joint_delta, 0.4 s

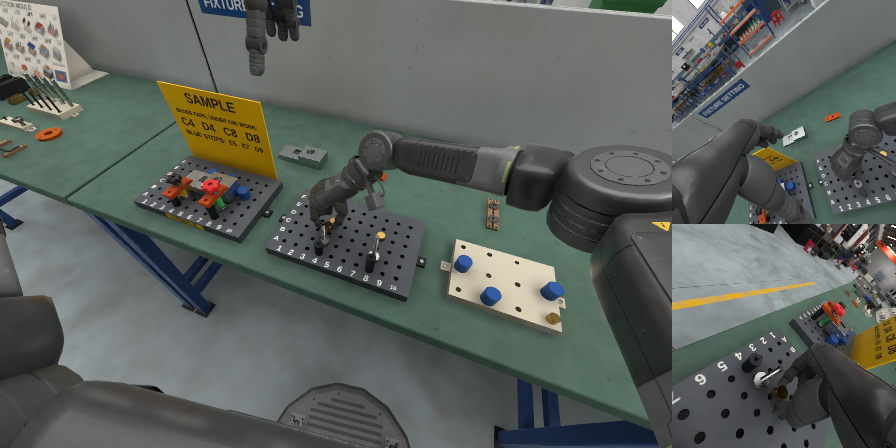R joints 90 6 -105 70 123 -48 -50, 459 117 58, 0 0 -100, -17 98 0, 7, tips 16 32 124, 15 62 126, 6 45 63, -11 43 56, -22 42 51. L joints 120 42 -72 103 87 -104 60, 429 168 429, 0 0 -100, -100 0 0, 96, tips 15 12 123, 21 -106 124, 4 -106 125, -13 -107 122, -28 -104 102. Torso joints 338. Base. Head 12 50. Camera 75 18 545, 62 13 -77, 20 -98 0

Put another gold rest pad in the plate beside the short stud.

R491501498499495505497493t501508498i501491498m500500500r500500500l501500500 B500500500 E499500
